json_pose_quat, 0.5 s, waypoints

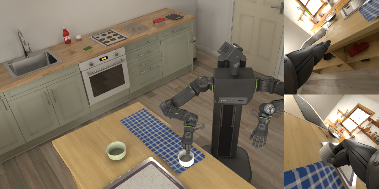R 621 -296 1006, 33 -5 -94, 93 -13 33, 0, tips 12 35 103, 14 48 105, 5 45 105, -8 36 47, -18 35 43. L 510 99 1009, 8 -3 -100, -94 34 -9, 25, tips 46 -87 62, 23 -121 81, 3 -128 86, -15 -122 82, -34 -103 71. Camera 1780 -265 2217, -81 -19 -56, -16 98 -10
{"right": {"position": [0.621, -0.296, 1.006], "rotation": [0.128, 0.745, 0.645, 0.110], "gripper": 0.000, "thumb": [0.012, 0.035, 0.103], "index": [0.014, 0.048, 0.105], "middle": [0.005, 0.045, 0.105], "ring": [-0.008, 0.036, 0.047], "little": [-0.018, 0.035, 0.043]}, "left": {"position": [0.510, 0.099, 1.009], "rotation": [0.024, -0.573, 0.819, -0.038], "gripper": 0.025, "thumb": [0.046, -0.087, 0.062], "index": [0.023, -0.121, 0.081], "middle": [0.003, -0.128, 0.086], "ring": [-0.015, -0.122, 0.082], "little": [-0.034, -0.103, 0.071]}}

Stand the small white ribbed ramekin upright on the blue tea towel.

{"right": {"position": [0.500, -0.373, 0.999], "rotation": [0.132, 0.800, 0.578, 0.095], "thumb": [0.015, 0.063, 0.087], "index": [0.017, 0.033, 0.097], "middle": [0.004, 0.029, 0.095], "ring": [-0.008, 0.034, 0.047], "little": [-0.017, 0.034, 0.043]}, "left": {"position": [0.509, 0.098, 1.009], "rotation": [0.025, -0.573, 0.818, -0.038], "gripper": 0.026, "thumb": [0.047, -0.087, 0.062], "index": [0.023, -0.120, 0.081], "ring": [-0.015, -0.121, 0.082]}}
